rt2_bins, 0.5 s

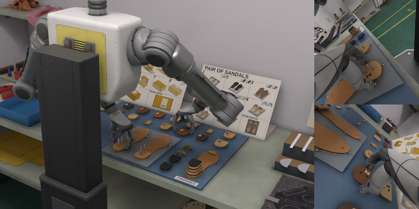R 563 -94 28, 0 0 -100, 0 100 0, 59, tips 12 13 134, 26 88 135, 7 88 135, -11 43 71. L 267 62 41, 0 0 -100, 0 100 0, 59, tips 12 -11 134, 26 -86 136, 7 -86 136, -11 -47 60. Base. Camera -1089 -947 989, 78 48 -41, 53 -85 3

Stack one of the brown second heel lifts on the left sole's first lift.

0 128 128 128 128 128 128 159 128 135 128 127 124 128 128 124 128 128 128 128 184 148 148 128 128 128 68 128 132 128 128 122 128 128 122 128 128 130 136 128 128 128
